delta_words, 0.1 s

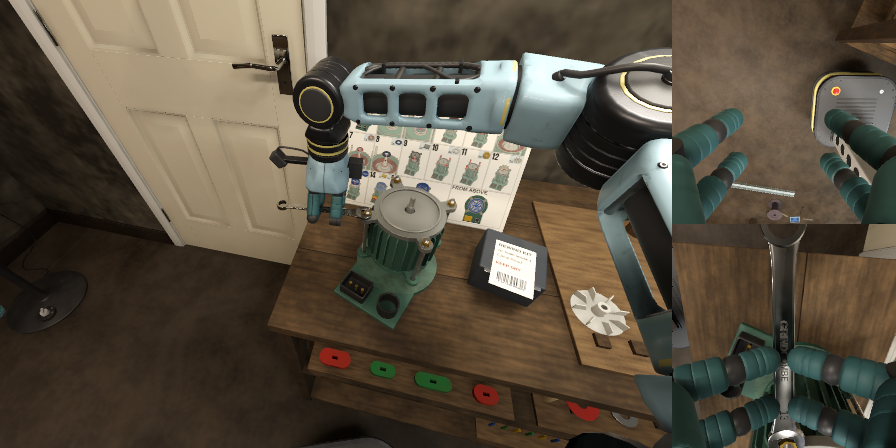R -11 390 368, 0 100 0, 15 0 99, 3, tips 19 -10 109, 19 10 109, -19 10 109, -19 -11 109. L -427 317 122, 0 100 0, 99 0 12, 56, tips 19 36 131, 19 -36 131, -19 -37 131, -19 36 131. Base. Head -7 49. Camera 558, 0 75 66, 100 0 0

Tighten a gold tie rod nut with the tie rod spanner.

R left 11 near 1 tipaway 0 close 3t500507494i499491492m499489491r500512491 L right 0 close 1t500500500i500500500m500500500r500500500 B500500500 E500500
